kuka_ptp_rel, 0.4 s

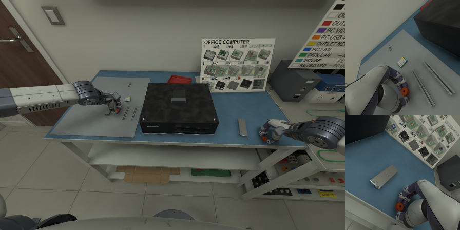R joints 113 89 -129 123 54 -47 47, 462 -390 17, -1 0 -100, 100 1 -1, 16, tips 15 30 124, 24 61 125, 7 60 125, -10 43 56, -22 42 51. L joints 106 64 -124 105 58 -44 59, 580 336 21, 0 -1 -100, -100 -2 0, 16, tips 15 -30 124, 24 -61 125, 7 -60 125, -10 -43 56, -22 -42 51. Torso joints 598. Base. Head 4 48. Camera 128 6 508, 67 5 -74, 7 -100 0

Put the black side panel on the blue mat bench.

R: PTP_REL {A1 0.03, A2 0.07, A3 0.02, A4 0.08, A5 -0.02, A6 -0.06, A7 -0.01}
R: GRIP(29.2)
R: SET_thumb({thumb_x -0.1, thumb_y -2.7, thumb_z 0.0})
R: SET_index({index_x 0.1, index_y 4.9, index_z 0.0})
R: SET_middle({middle_x 0.0, middle_y 6.0, middle_z 0.1})
R: SET_ring({ring_x 0.5, ring_y -1.7, ring_z 4.6})
R: SET_little({little_x 0.3, little_y -2.8, little_z 7.1})
L: PTP_REL {A1 0.04, A2 0.07, A3 0.00, A4 0.07, A5 -0.03, A6 -0.02, A7 0.00}
L: GRIP(29.0)
L: SET_thumb({thumb_x 1.3, thumb_y 2.6, thumb_z 0.0})
L: SET_index({index_x -0.1, index_y -5.7, index_z 0.1})
L: SET_middle({middle_x 0.0, middle_y -6.2, middle_z 0.0})
L: SET_ring({ring_x 0.1, ring_y 2.4, ring_z 6.4})
L: SET_little({little_x -0.3, little_y 2.3, little_z 4.2})
